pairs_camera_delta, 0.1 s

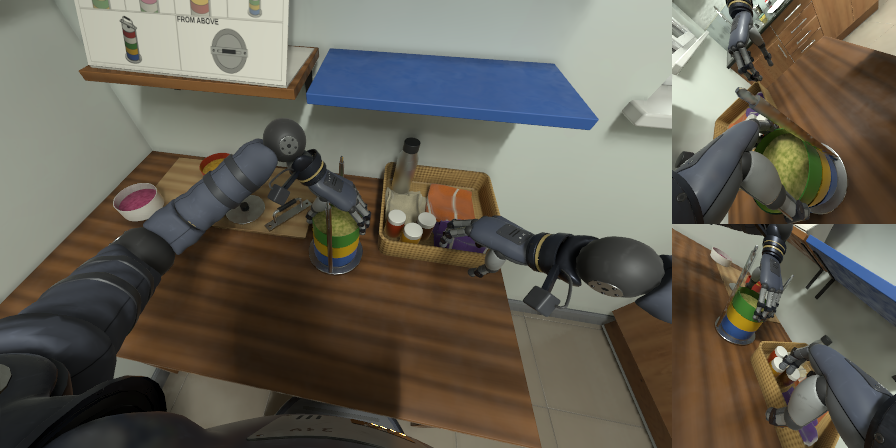R 247 63 520, -14 44 89, -54 -78 30, 59, tips 15 10 125, 24 84 126, 7 84 126, -10 40 66, -21 39 60. L 1 1 595, -5 58 81, -98 -19 7, 96, tips 16 13 121, 21 -107 121, 4 -108 125, -13 -105 123, -28 -104 102. Base. Head 8 52. Camera 596, 0 -62 -79

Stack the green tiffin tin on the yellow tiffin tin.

R: position x=+0 y=+0 z=+0 thumb thumb_x=+0 thumb_y=+0 thumb_z=+0 index index_x=+0 index_y=+0 index_z=+0 middle middle_x=+0 middle_y=+0 middle_z=+0 ring ring_x=+0 ring_y=+0 ring_z=+0 little little_x=+0 little_y=+0 little_z=-1 | L: position x=+0 y=+1 z=+2 grip=-5 thumb thumb_x=-4 thumb_y=-12 thumb_z=+2 index index_x=-1 index_y=+5 index_z=+1 middle middle_x=+0 middle_y=+14 middle_z=+1 ring ring_x=+0 ring_y=+5 ring_z=+1 little little_x=+0 little_y=-1 little_z=-1 | base forward=+0 left=+0 turn_left=+0.0 | head pan=+0.1 tilt=+0.0
